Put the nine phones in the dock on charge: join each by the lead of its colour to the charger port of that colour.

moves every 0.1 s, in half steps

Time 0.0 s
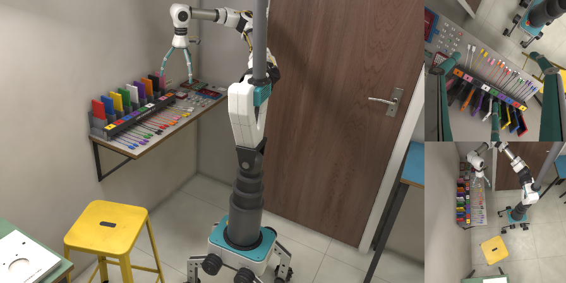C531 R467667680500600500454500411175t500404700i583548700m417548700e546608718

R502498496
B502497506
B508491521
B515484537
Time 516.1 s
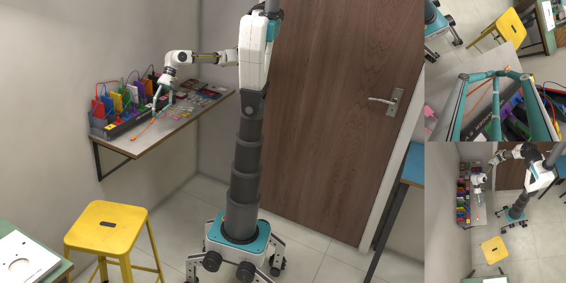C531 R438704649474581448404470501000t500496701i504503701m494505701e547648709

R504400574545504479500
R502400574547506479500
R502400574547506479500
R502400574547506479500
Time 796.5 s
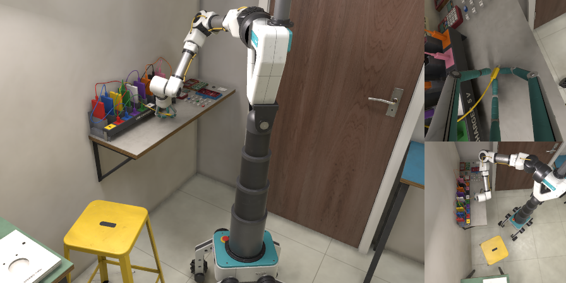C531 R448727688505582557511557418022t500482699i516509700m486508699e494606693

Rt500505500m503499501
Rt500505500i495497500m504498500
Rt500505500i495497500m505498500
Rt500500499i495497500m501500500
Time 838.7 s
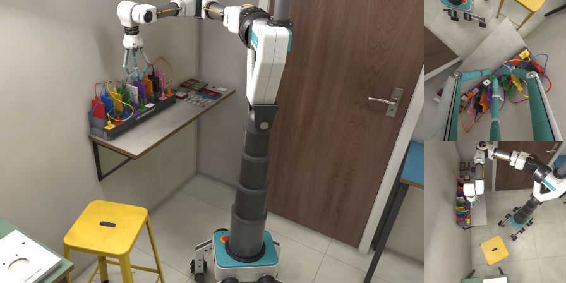C531 R423656638504599511402502519020t500484700i514508700m486509700e489586692

R600546430502456482500e498508500
R594560436500456484500
R587572440498458486500
R581584446494460486500
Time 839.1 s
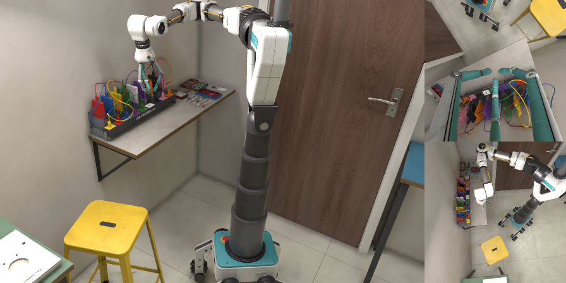C531 R439667628509599513401510494020t500484700i514508700m486509700e488588691

R575594450492462486500
R567600454490462488500
R561604457490462490500
R559606459490464490500
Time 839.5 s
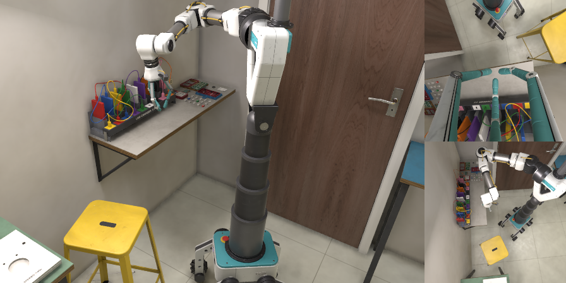C531 R450684620514598511406516471020t500484700i514508700m486509700e486595690

R559608459490464490500
R557608461490464492500e492544484
R555610461490464494500
R553612465490466496500
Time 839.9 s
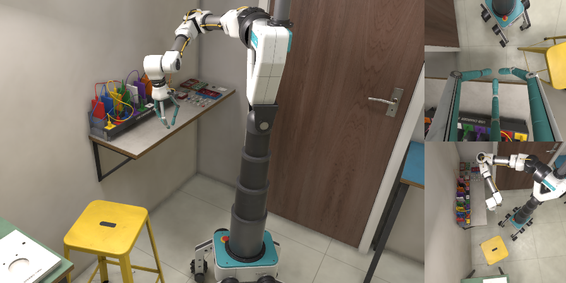C531 R459703614517598509415519451020t500484700i514508700m486509700e484603686

R549616467492466498500t500498500i502501500m498501500
R545618473492466500500
R539620475492466504500
R534622481490468506500e506554484
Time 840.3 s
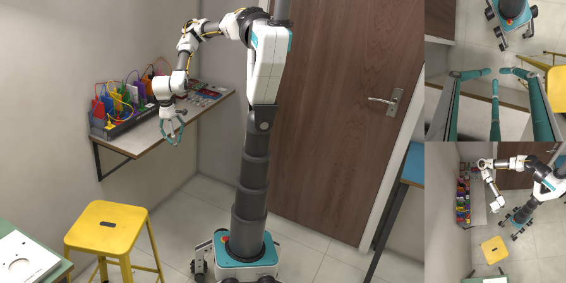C531 R466721609517598508425518436024t500482700i516509700m484509700e483613682

R528624485490468510500
R522624489490470514500
R518624490490470516500
R518620494490472516500
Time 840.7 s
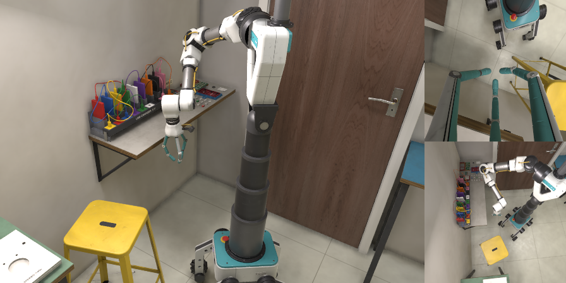C531 R469745607508600504438508422024t500482700i516509700m484510700e485623679

R516610494490474516500e520550486
R512590496492480514500
R510568496494484510500
R506540498
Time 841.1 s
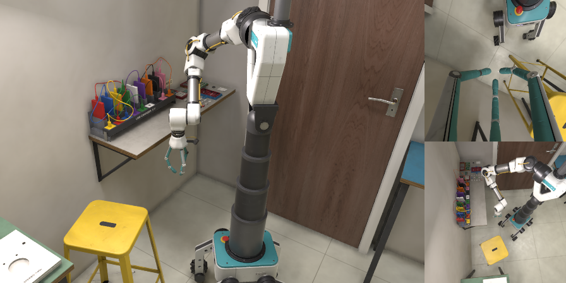C531 R471760606501600500448501415024t500482700i516509700m484510700e487631676

hold
hold
hold
hold
R502498498e514506506
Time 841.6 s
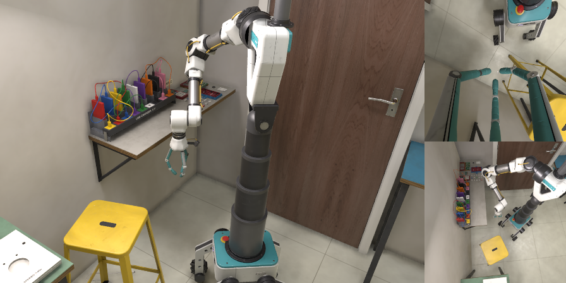C531 R471761606501600500449500414024t500482700i516509700m484510700e488632675

Re534522511
Re552534515
Re564542515
Re568544514
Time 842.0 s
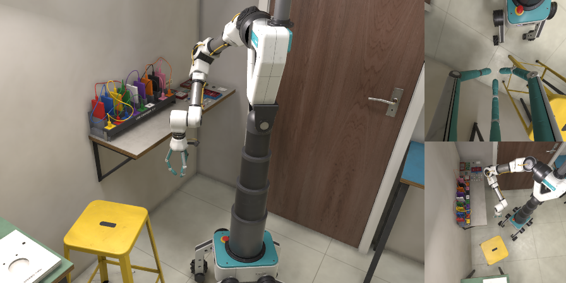C531 R471761606501600500449500414024t500482700i516509700m484510700e495637677

R500498500e568544510
Re568544506
Re570546502
Re572546498
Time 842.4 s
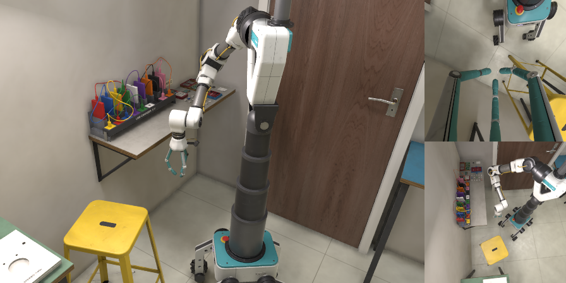C531 R470761606501600500449500414024t500482700i516509700m484510700e506645678

R502498498500500502500e572546492
Re574546488
Re576548482
Re577550476
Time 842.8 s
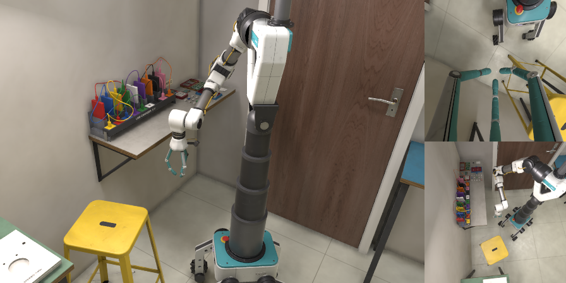C531 R470761606501600499449500414024t500482700i516509700m484510700e518654675

Re579550468
R502498500e579550460
Re579550454
Re579550446
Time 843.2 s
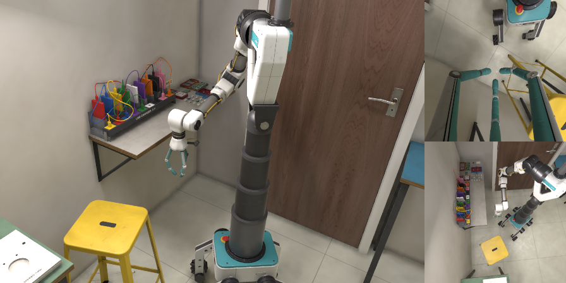C531 R470761606501600499449499414024t500482700i516509700m484510700e531662669

Re569544446
hold
hold
hold
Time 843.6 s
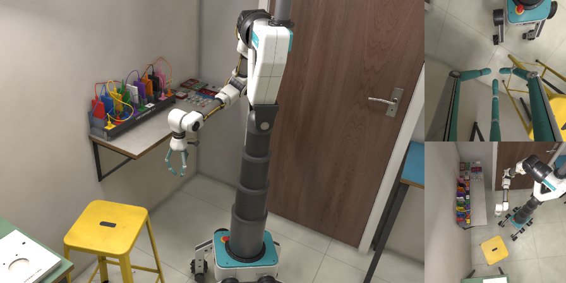C531 R471761606500600499449500414024t500482700i516509700m484510700e539668662

hold
hold
R502500498
R502506498e502508502
R502516500e500516502
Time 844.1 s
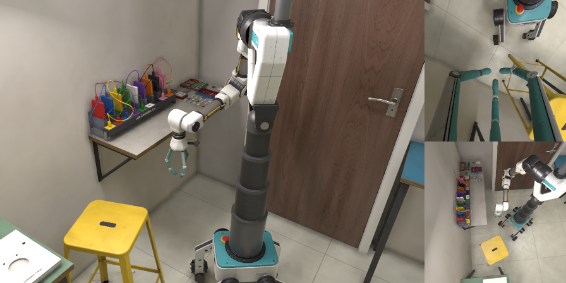C531 R470762606500600500449500414024t500482700i516509700m484510700e540668661

R502526500e500528504
R502536500e498536506
R502546498e498544506
R502556498e496550504
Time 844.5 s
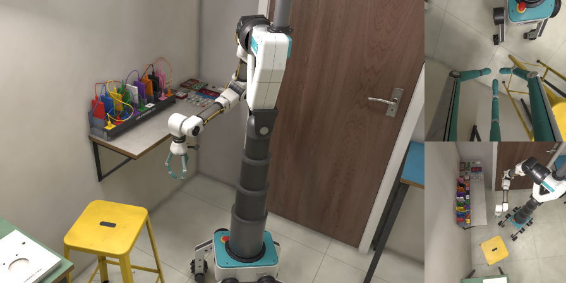C531 R471768606500600500449500414024t500482700i516509700m484510700e539674662

R502566498e496554500
R502562500e498554502
R502558498e498554502
R502554498e498552504
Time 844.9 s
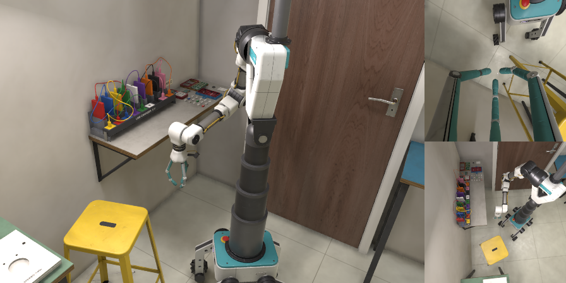C531 R471779606500600500449500414024t500482700i516509700m484510700e539683662

R502550498e498550504
R502550500e498550504
R502548500e498550504
R502552500e498550504
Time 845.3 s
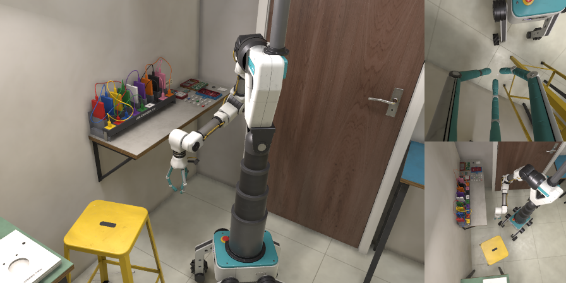C531 R471787606500600500449500414024t500482700i516509700m484510700e539692662

R502550498e496550504
R502550498e496550504
R502552498e496550504
R502552500e498550504
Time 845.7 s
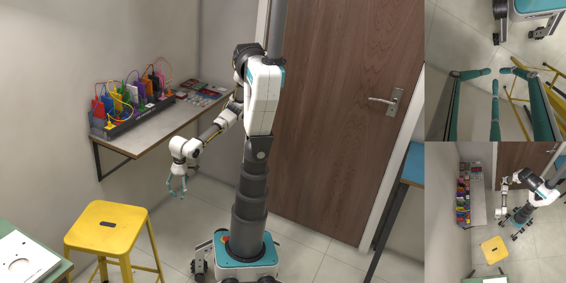C531 R471797606500600500449500414024t500482700i516509700m484510700e538701662

R502550500e498550504
R502550500e498550504
R502548500e496550504
R502550498500500498500e496550504
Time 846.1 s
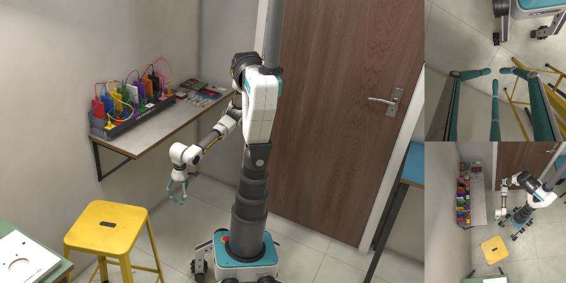C531 R471806606500600500449500414024t500482700i516509700m484510700e538709663

R502548498e496550504
R502550498e496550504
R502552500e498550504
R502550500e498550506
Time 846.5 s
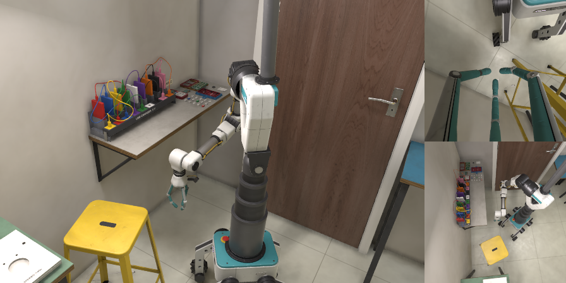C531 R471815606501600500449500414024t500482700i516509700m484510700e537718663

R502552498e496550506
R502552498e496550506
R502552498e496550506
R500550500e496550506
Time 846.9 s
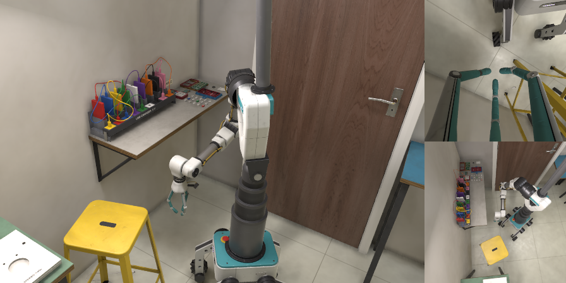C531 R471824606501600500449500414024t500482700i516509700m484510700e537727664

R498544500500500502500e496548508
R498536498e496546510
R498526498e496534508
R498514500e496520506
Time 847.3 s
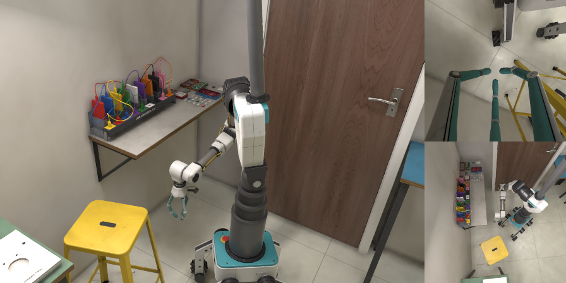C531 R471830606501600499449500414024t500482700i516509700m484510700e536735665

R498504500e496506504
hold
hold
hold
R504506498
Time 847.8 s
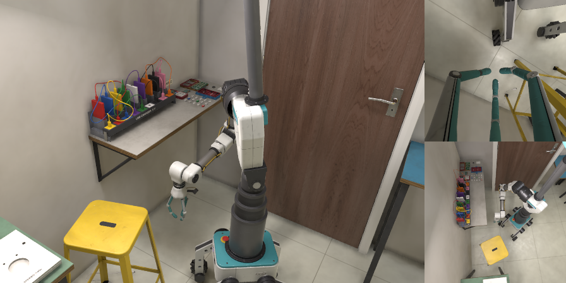C531 R471831606501600499449500414024t500482700i516509700m484510700e536735665

R504516498e498514502
R506530500e498526504
R504542500e496538506
R504552500e494544504
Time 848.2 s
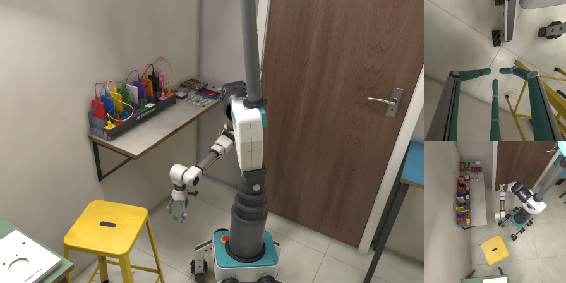C531 R471836606501600500449500414024t500482700i516509700m484510700e536739665

R504562500500500498500e494548502
R506564500e494550500
R504558500e494550502
R504554500e496548504
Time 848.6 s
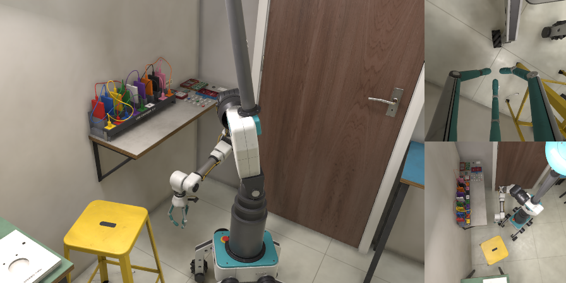C531 R472847606502600499449501414024t500482700i516509700m484510700e535747665

R502552500e494548504
R502552498e494548504
R502550498e494548504
R502550498e494548504
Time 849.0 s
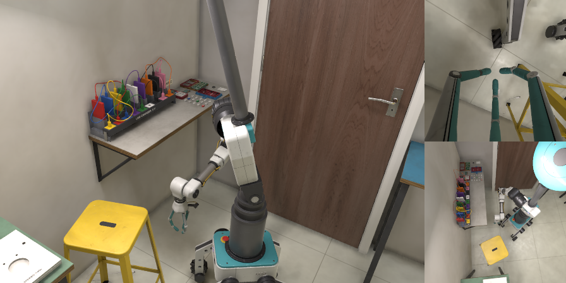C531 R472856606502600500449501414024t500482700i516509700m484510700e534756666

R502552500e494548504
R502554500e494548502
R502550500e494548502
R502552500e494548502
